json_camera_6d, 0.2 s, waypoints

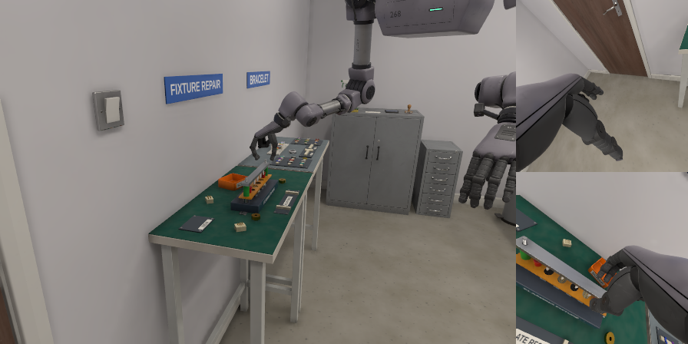R 24 -57 1263, 0 95 30, -96 -9 27, 41, tips 15 18 125, 23 75 125, 5 75 125, -11 40 66, -27 38 59. L 441 39 665, -1 95 30, 78 -18 59, 96, tips 15 12 123, 26 -105 124, 5 -106 125, -16 -106 122, -40 -102 103. Base. Camera 476, 1 -95 -30
{"right": {"position": [0.024, -0.057, 1.263], "rotation": [-0.284, 0.290, -0.914, -0.959, -0.087, 0.270], "gripper": 0.041, "thumb": [0.015, 0.018, 0.125], "index": [0.023, 0.075, 0.125], "middle": [0.005, 0.075, 0.125], "ring": [-0.011, 0.040, 0.066], "little": [-0.027, 0.038, 0.059]}, "left": {"position": [0.441, 0.039, 0.665], "rotation": [-0.621, -0.240, 0.746, 0.784, -0.181, 0.594], "gripper": 0.096, "thumb": [0.015, 0.012, 0.123], "index": [0.026, -0.105, 0.124], "middle": [0.005, -0.106, 0.125], "ring": [-0.016, -0.106, 0.122], "little": [-0.040, -0.102, 0.103]}, "base": [0.000, 0.000, 0.000]}

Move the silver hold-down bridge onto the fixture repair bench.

{"right": {"position": [-0.004, -0.009, 1.234], "rotation": [-0.284, 0.289, -0.914, -0.959, -0.089, 0.269], "gripper": 0.042, "thumb": [0.015, 0.018, 0.125], "index": [0.023, 0.075, 0.125], "middle": [0.005, 0.076, 0.125], "ring": [-0.012, 0.040, 0.066], "little": [-0.027, 0.038, 0.058]}, "left": {"position": [0.441, 0.039, 0.665], "rotation": [-0.621, -0.242, 0.746, 0.784, -0.182, 0.593], "gripper": 0.096, "thumb": [0.015, 0.012, 0.123], "index": [0.026, -0.105, 0.124], "middle": [0.005, -0.106, 0.125], "ring": [-0.016, -0.106, 0.122], "little": [-0.040, -0.102, 0.103]}, "base": [0.000, 0.000, 0.000]}
